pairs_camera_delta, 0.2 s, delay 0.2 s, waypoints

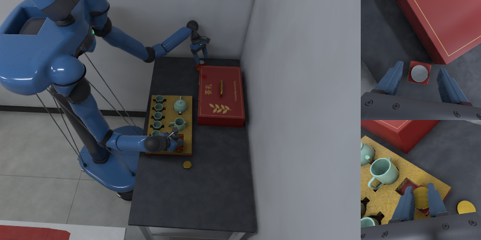R -7 108 1396, 53 -1 85, 68 60 -42, 28. L 142 -402 1749, 31 76 58, -71 59 -40, 67. Base. Camera 1313, -1 -57 -82

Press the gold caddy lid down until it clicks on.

R: position x=+1 y=+5 z=+6 rotation rx=-0.2 ry=-0.9 rz=+0.6 | L: position x=+2 y=+1 z=+0 rotation rx=+0.1 ry=-0.1 rz=+0.1 | base forward=+0 left=+0 turn_left=+0.0
